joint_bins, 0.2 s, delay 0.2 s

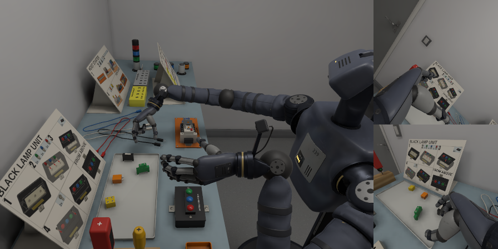R joints 71 46 -57 61 106 -65 -1, 671 -267 108, -17 57 -81, 96 29 0, 44, tips 15 6 124, 15 87 125, 6 44 74, -10 40 66, -22 39 60. L joints 53 27 -23 136 21 -92 120, 533 112 349, 63 -76 -17, -76 -64 4, 96, tips 15 12 123, 21 -106 124, 4 -106 125, -13 -107 122, -28 -104 102. Torso joints 601. Base. Camera 566 624 753, -6 -84 -54, -100 4 5

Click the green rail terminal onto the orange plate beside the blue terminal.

128 120 122 137 112 136 139 117 128 128 128 128 128 128 128 128 128 128 128 128 128 128 128 128 128 128 128 128 128 128 255 128 128 128 128 128 128 128 128 128 128 128 128 128 128 128 128 128 128 128
